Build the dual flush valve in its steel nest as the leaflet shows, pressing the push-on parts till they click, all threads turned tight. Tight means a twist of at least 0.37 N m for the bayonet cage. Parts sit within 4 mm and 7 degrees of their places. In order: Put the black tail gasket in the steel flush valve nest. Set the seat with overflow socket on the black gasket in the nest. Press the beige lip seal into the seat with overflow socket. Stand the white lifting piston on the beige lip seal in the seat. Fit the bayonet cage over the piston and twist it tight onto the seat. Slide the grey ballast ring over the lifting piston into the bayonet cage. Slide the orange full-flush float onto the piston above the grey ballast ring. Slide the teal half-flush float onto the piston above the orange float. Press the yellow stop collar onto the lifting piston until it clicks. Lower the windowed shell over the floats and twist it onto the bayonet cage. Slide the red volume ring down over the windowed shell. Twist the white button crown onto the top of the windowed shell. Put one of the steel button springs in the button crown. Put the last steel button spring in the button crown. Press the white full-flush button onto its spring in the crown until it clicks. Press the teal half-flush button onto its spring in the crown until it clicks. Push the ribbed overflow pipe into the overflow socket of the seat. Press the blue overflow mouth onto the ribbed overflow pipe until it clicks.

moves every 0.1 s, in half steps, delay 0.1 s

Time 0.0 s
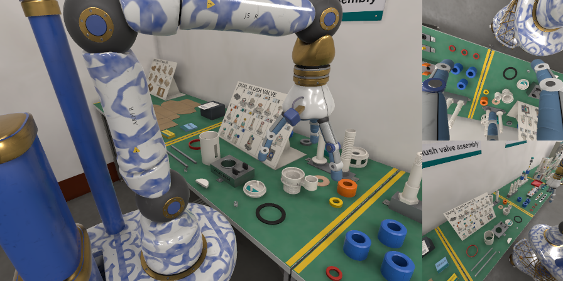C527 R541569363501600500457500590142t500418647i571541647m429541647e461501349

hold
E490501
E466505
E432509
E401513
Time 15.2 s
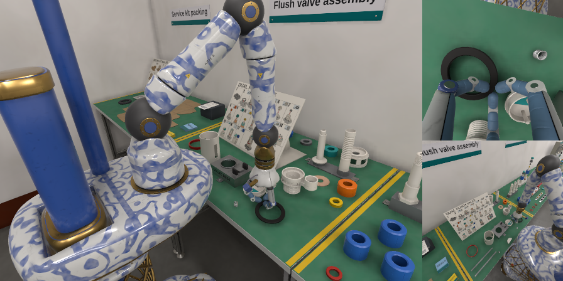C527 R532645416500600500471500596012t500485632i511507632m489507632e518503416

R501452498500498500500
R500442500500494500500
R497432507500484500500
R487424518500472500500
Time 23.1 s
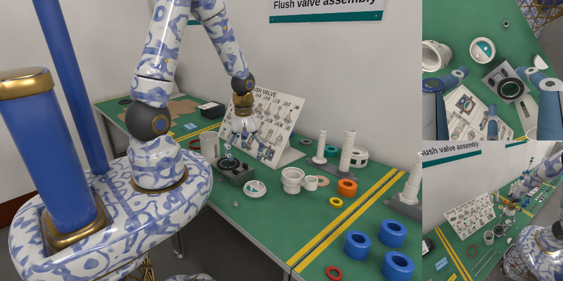C527 R522613446501600502420499560096t500444647i549528647m451528647e484483423

R572496474498566499500
R575498476497566501500e527520522
R582500477498564499500
R590506478498564499500
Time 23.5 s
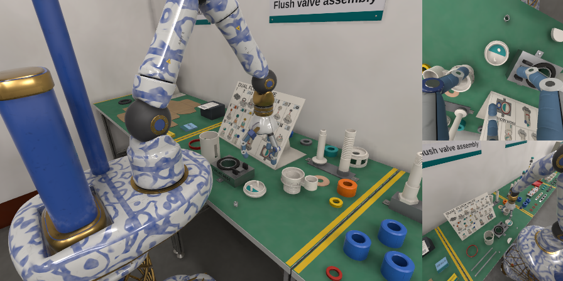C527 R537612441500600501458499591096t500444647i549528647m451528647e490486426

R594512478498562499500
R587522484498548499500
R570530489498532499500
R540530495501514498500
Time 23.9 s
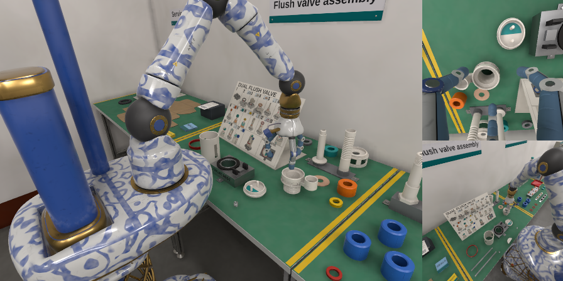C527 R556615436499600500500500600096t500444647i549528647m451528647e501494430

R517526497501504498500
R503518499
R500510500
hold
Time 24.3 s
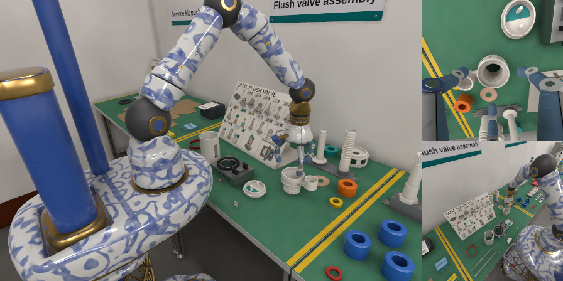C527 R562620435500600500507500600096t500444647i549528647m451528647e507500432

hold
hold
R495506497500498500500
R489514495500496500500
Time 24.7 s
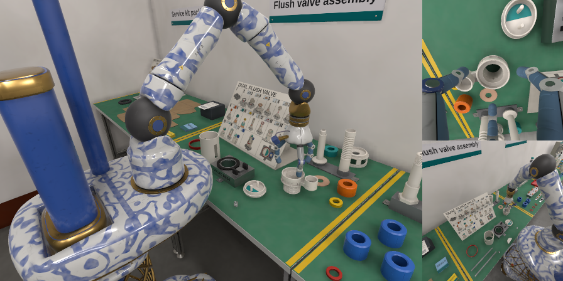C527 R562621435500600500507500600096t500444647i549528647m451528647e507500432

R489528495
R495538497
R498536499
R499528497
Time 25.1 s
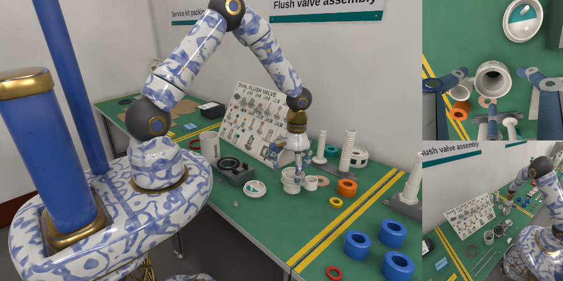C527 R560627435500600500505500600096t500444647i549528647m451528647e509502432

R499518497
R500510500
R499504502e498504508
hold
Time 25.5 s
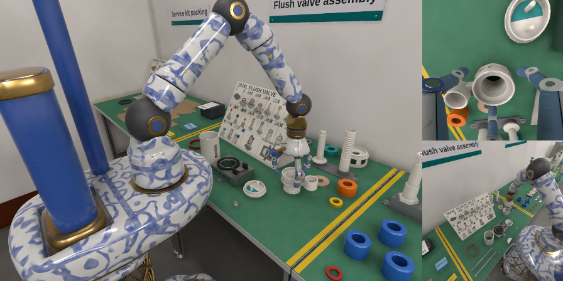C527 R560631434500600500505500600096t500444647i549528647m451528647e511504432

hold
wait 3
Rt500506500i496498500m503498500
hold
hold
